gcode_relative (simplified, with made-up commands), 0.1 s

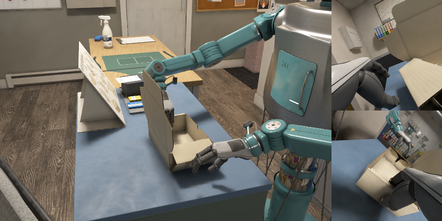R 558 -119 883, -1 5 -100, -4 100 5, 4, tips 15 37 124, 22 56 125, 5 57 125. L 533 195 913, 52 -26 -81, -85 -24 -47, 54, tips 15 -13 125, 21 -82 126, 4 -82 125. Base. Camera 808 801 1430, -23 -86 -45, -97 26 0

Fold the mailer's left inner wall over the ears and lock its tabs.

T1 G91 G1 X0.0 Y0.0 Z0.0 A0.0 B0.0 C0.0 S0.0
T2 G91 G1 X0.4 Y-4.1 Z-0.1 A0.0 B0.0 C0.0 S51.4
T2 M100 (thumb) -0.4 5.8 0.4
T2 M100 (index) 0.0 -2.3 0.4
T2 M100 (middle) -0.5 -1.5 0.4
